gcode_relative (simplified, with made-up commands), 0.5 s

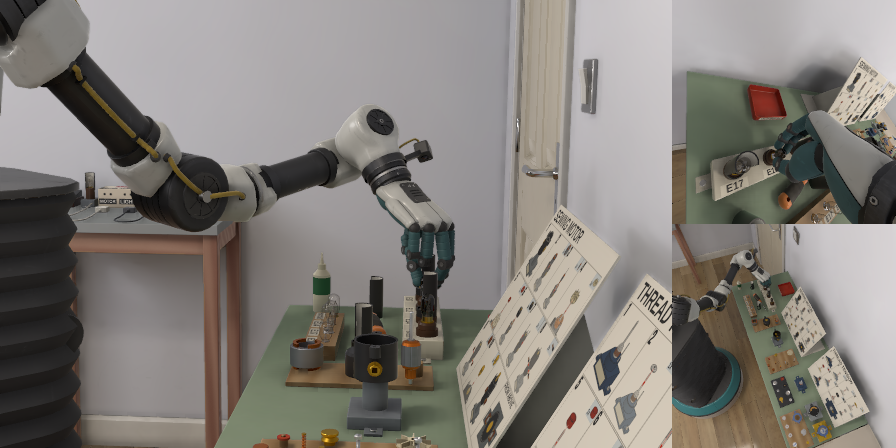R 594 -293 72, 0 1 -100, 2 -100 -1, 11, tips 15 34 125, 24 59 126, 6 60 126, -10 40 66, -21 39 59. Base. Camera -418 -1202 357, 67 73 -15, 74 -68 1

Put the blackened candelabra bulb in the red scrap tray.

G91 G1 X-1.5 Y-0.9 Z1.6 A-0.4 B-0.1 C53.3 S0.0
M100 (thumb) 0.3 6.4 -2.6
M100 (index) 0.0 -3.6 -1.5
M100 (middle) -1.0 -2.9 -1.7
M100 (ring) 0.1 -0.1 -5.3
M100 (little) 0.7 0.9 -3.8
